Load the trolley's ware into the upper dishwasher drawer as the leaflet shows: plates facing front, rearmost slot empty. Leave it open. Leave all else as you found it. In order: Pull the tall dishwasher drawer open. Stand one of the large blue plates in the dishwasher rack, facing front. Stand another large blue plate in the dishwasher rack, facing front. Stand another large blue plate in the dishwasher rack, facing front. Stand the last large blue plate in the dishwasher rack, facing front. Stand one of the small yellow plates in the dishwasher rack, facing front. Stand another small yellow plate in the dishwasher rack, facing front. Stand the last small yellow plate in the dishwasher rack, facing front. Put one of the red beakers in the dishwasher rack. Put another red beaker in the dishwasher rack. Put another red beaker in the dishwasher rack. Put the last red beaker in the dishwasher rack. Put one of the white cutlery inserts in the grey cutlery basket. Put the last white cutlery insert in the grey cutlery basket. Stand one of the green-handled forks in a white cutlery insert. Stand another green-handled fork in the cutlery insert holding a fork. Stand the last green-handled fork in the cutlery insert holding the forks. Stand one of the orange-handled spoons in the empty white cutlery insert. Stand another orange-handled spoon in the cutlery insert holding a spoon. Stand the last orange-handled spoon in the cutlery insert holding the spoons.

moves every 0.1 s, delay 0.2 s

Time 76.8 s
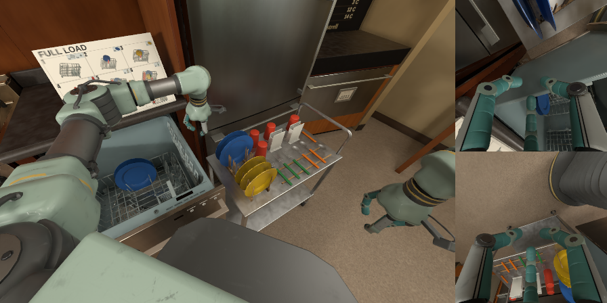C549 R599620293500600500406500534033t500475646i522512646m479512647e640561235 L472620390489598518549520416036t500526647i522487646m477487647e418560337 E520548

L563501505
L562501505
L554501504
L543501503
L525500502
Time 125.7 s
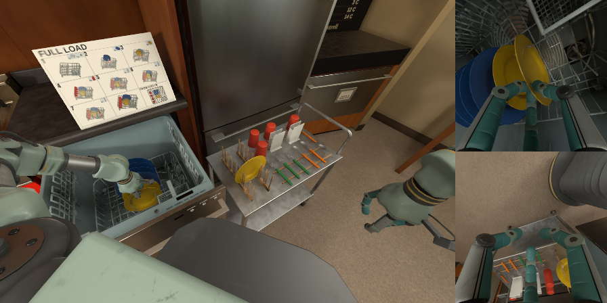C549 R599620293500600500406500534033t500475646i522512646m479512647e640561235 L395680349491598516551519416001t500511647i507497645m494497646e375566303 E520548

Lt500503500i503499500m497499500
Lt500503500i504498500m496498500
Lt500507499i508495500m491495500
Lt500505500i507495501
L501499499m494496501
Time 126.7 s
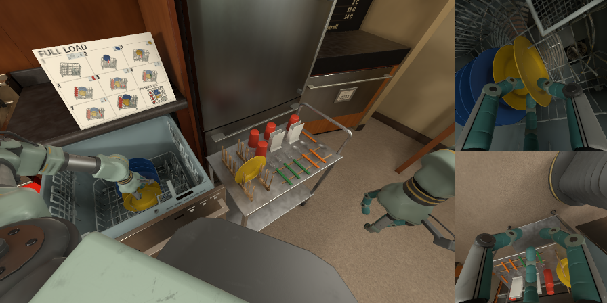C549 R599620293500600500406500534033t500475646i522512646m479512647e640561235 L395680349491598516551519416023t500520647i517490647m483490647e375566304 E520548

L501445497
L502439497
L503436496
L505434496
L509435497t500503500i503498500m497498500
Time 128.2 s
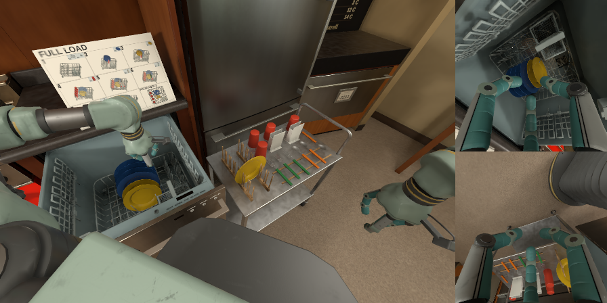C549 R599620293500600500406500534033t500475646i522512646m479512647e640561235 L427624353490598517551519416036t500526647i522487647m478487647e375553305 E520548

L565492511
L565494511
L565496510
L564498510
L564500509
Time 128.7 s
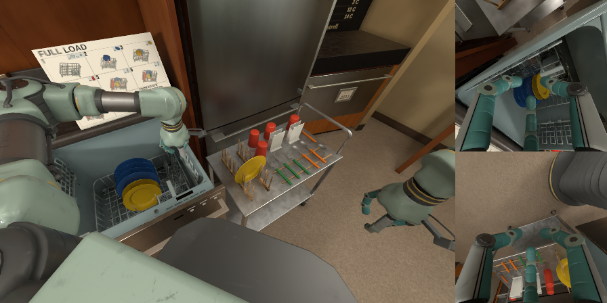C549 R599620293500600500406500534033t500475646i522512646m479512647e640560235 L456620358490598517550520416036t500526647i522487647m478487647e396550326 E520548

L564501509
L564504508501500500500
L564505508
L564507507
L564507507
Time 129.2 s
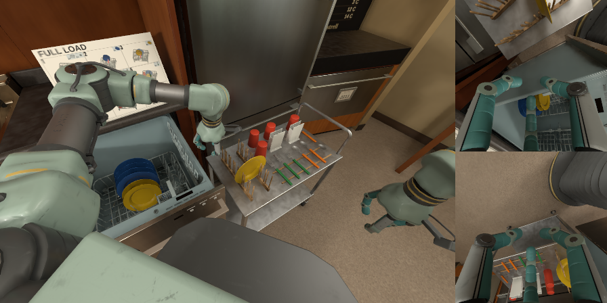C549 R599620293500600500406500534033t500475646i522512646m479512647e640560235 L485621363489598517550520416036t500526647i522487647m478487647e424548339 E520548

L564508507
L561507508
L552505506
L540504504
L523501502
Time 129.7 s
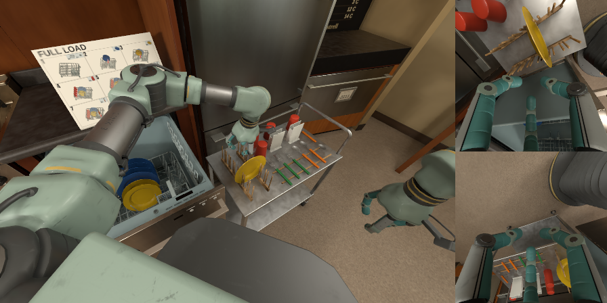C549 R599620293500600500406500534033t500475646i522512646m479512647e639560235 L514625367489598518550521416036t500526647i522487647m478487647e453551343 E520548

L509500501
hold
hold
hold
hold
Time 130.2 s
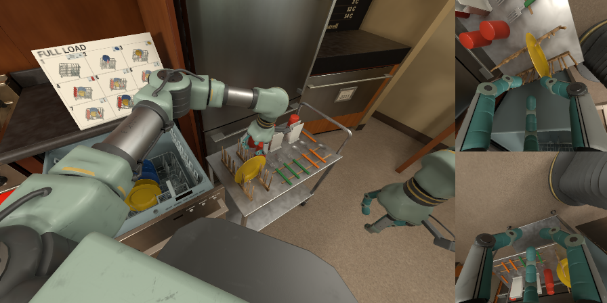C549 R599620293500600500406500534033t500475646i522512646m479512647e639560235 L525626368489598518550521416036t500526647i522487647m478487647e464553342 E520548

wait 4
L498499499
hold
hold
L498513500
L498526500t500495500i496502500m504502500
L498537500t500494500i496503500m504503500
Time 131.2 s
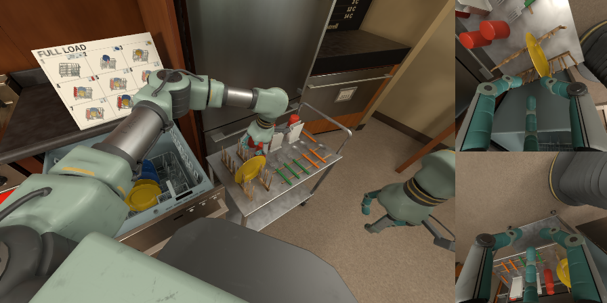C549 R599620293500600500406500534033t500475646i522512646m479512647e639560235 L525626368489598518550521416036t500526647i522487647m478487647e464553342 E520548

L499534500t500494500i496503500m504503500
L500530499t500497499i497502499m503502499
L500523499t500494497i493504497m507504497
L500514497t500494500i496502500m504502500
L500506497t500497501
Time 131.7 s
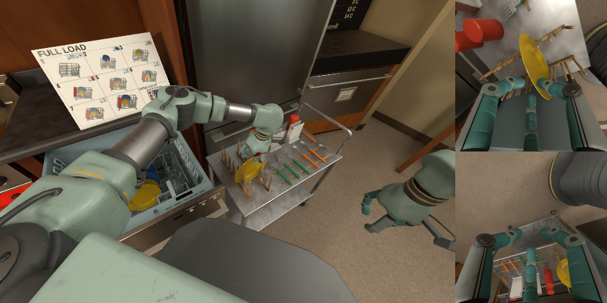C549 R599620293500600500406500534033t500475646i522512646m479512647e639560235 L525641368489598518550521416024t500519647i518490646m482490646e465562341 E520548

Lt500498501i498501501m502501501
L499499498t500498499i498501499m502501499
Lt500493497i492505496m508505496
Lt500496500i497502500m504502500
Lm502501501
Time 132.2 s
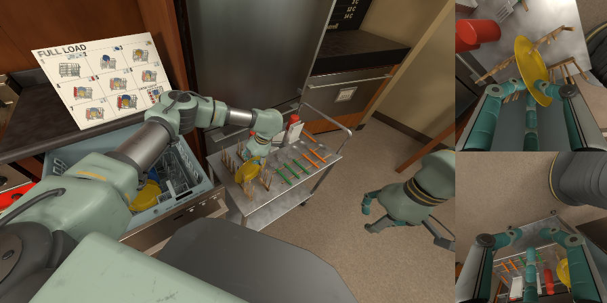C549 R599620293500600500406500534033t500475646i522512646m479512647e639560235 L525644367489598518550521416013t500514646i513493646m487493646e466565340 E520548

Lt500500499i501500500m499500500
L499499499t500495497i494504496m506504496
Lt500490494i488507492m511508492
Lm511508492
L499493499t500489494i491507494m509507494
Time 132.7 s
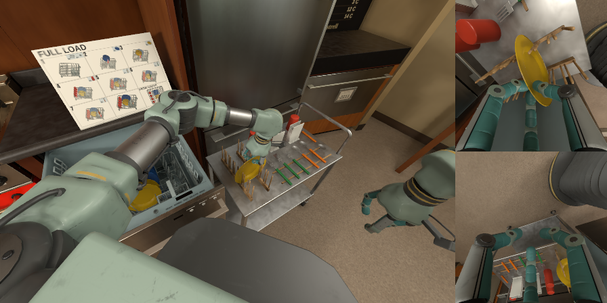C549 R599620293500600500406500534033t500475646i522512646m479512647e639560235 L525644367489598518550521416005t500511645i509495644m491494644e466565340 E520548

L499483499i493507495
L499470499m508507495
L499459499
L499449499
L499442499
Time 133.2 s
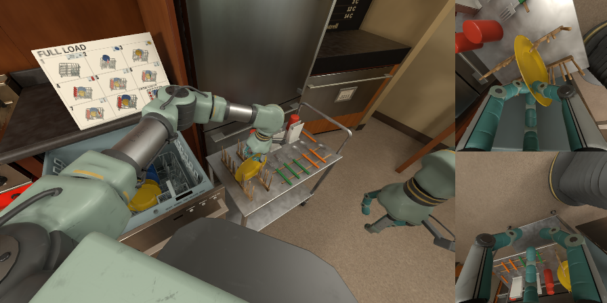C549 R599620293500600500406500534033t500475646i522512646m479512647e639560235 L525638367489598518550521416002t500510645i506495643m493495643e465562341 E520548

L499442499t500489494i493508495m507508494
L498451499
L498466499
L498482499
hold
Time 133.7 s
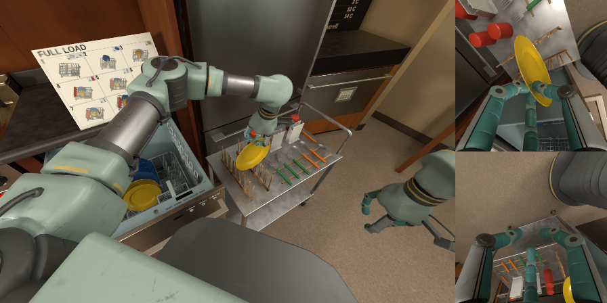C549 R599620293500600500406500534033t500475646i522512646m479512647e639560235 L525615367490598518550521416001t500510645i506496643m493495643e463546341 E520548

Li494508495m507509495
hold
hold
L489486494
L479472488
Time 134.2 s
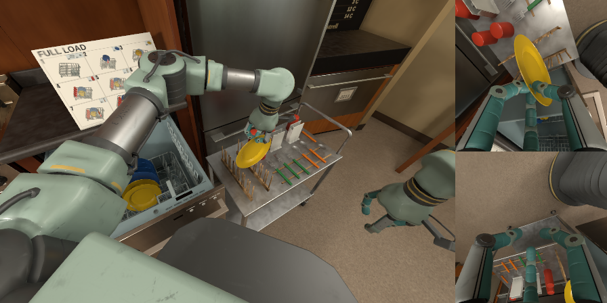C549 R599620293500600500406500534033t500475646i522512646m479512647e639560235 L525613367489598518550521416001t500511645i506496643m493496644e463543341 E520548

L468458482t500488494i495508496m506509495e468473500
L463454478e463469497
L457455478
L451460479t500487493
L445469480501500501500
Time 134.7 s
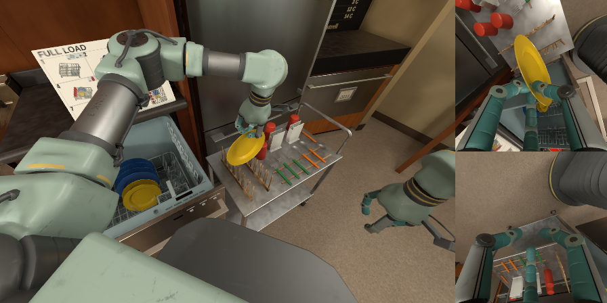C549 R599620293500600500406500534033t500475646i522512646m479512647e639560235 L515599361490598519550521416002t500511646i507496644m493496644e453535341 E520548

L441477482
L437486484502500502500
L435491486502499502500i496508496m505509495e443499485
L434496486502499502500
L435497487502500502500
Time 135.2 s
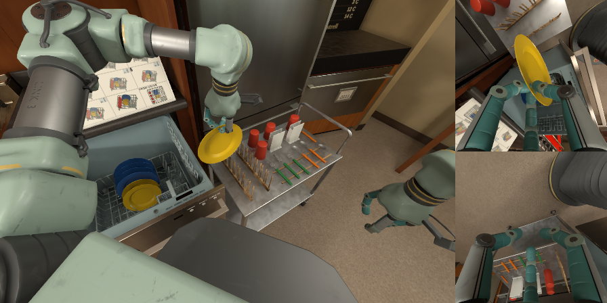C549 R599620293500600500406500534033t500475646i522512646m479512647e639560235 L490588353489597521549524416002t500511646i507496644m493496644e429523336 E520548

L435500487502500502500
L436504487502500502500
L437509488502500502500
L438514489i497509496m504509495
L439520490
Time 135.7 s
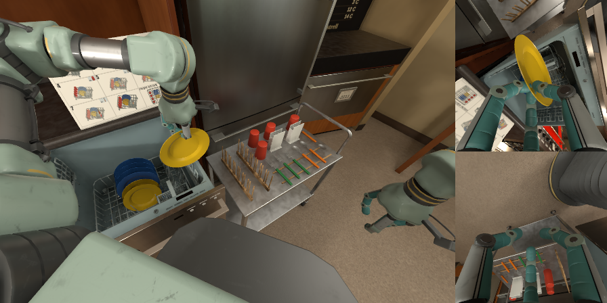C549 R599620293500600500406500534033t500475646i522512646m479512647e640560235 L461588348487596524549528417002t500511646i507496644m493496644e402526326 E520548

L441525490
L443530491500499501500
L445533491
L446534492501500501500
L447535492i498508497
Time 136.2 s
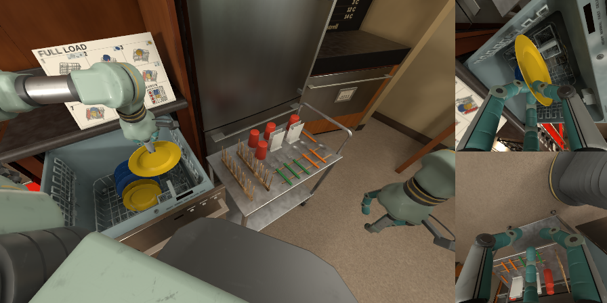C549 R599620293500600500406500534033t500475646i522512646m479512647e640560235 L435599344486596525549529418002t500511646i507496644m493496644e378541308 E520548

L448536492
L450538492
L455542493t500487492m503509496
L462546494
L471548495
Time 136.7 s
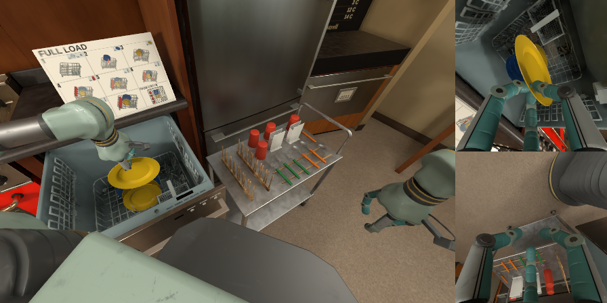C549 R599620293500600500406500534033t500475646i522512646m479512647e640561235 L411617341485596526549530418002t500511646i507496644m493496644e365554286 E520548

L480549496
L488550498
L494551499
L498552499
L500552499
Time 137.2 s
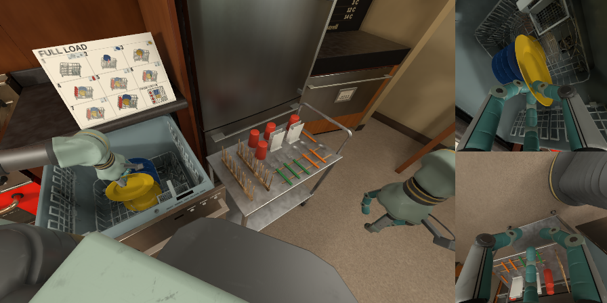C549 R599620293500600500406500534033t500475646i522512646m479512647e640561236 L400640340485596526549530418002t500511645i507496644m493496644e362557278 E520548

L500552499499500499500
Re499500501 L500551501497500498500e517511535
L499550502495500497500e518515532
L498546504494500496500
L498535503
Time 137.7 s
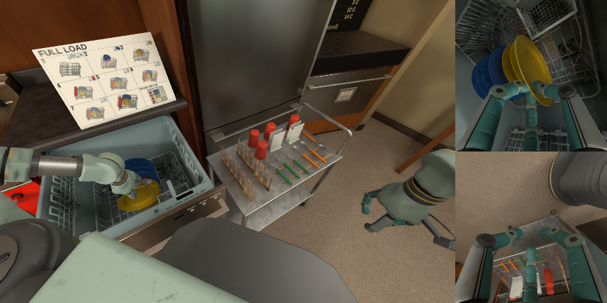C549 R599619293500600500406500534033t500475646i522512646m479512647e640560235 L400664340486596523549527417002t500511645i507496644m493496644e368558292 E520548

L499524502497500498500
L500515499
L500511499
L500506499
hold
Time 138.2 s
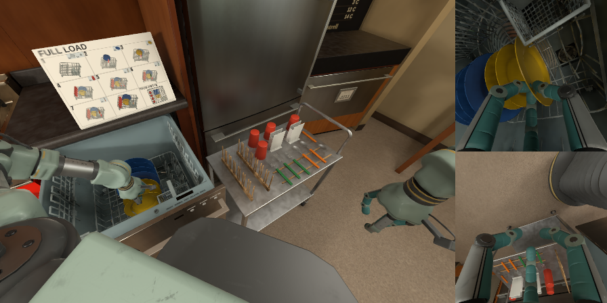C549 R599620293500600500406500534033t500475646i522512646m479512647e640560235 L399678341490598517550520416002t500511645i507497644m493496644e374564301 E520548

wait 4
L501498499
hold
hold
L501499499t500493496i499504498m501504498
Lt500499500i499500500m501500500
Lt500501500i501499500m499499500
Lt500503500i503499500m497499500
